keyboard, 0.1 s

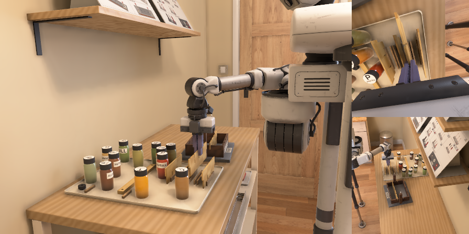R 67 317 990, 0 100 0, 93 0 -36, 3. Base. Camera 422, -1 19 98, 100 4 0

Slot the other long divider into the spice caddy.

> a5 r13 w17 q1 x3
